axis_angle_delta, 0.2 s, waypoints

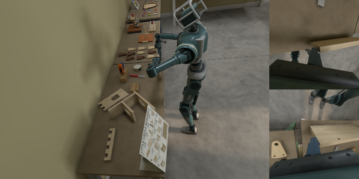R 432 -250 128, -6 30 -95, -47 83 29, 0. L 352 73 128, 9 -29 -95, -3 -96 29, 0. Base. Camera -155 1554 1386, 36 -64 -68, -92 -34 -17

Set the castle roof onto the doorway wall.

right position: 0.0 -0.9 -0.2; rotation: 0.34 0.84 0.42 0.6; gripper: 0.0
left position: -0.5 0.9 -0.1; rotation: -0.41 0.82 -0.41 0.4
base: 0.0 0.0 0.0
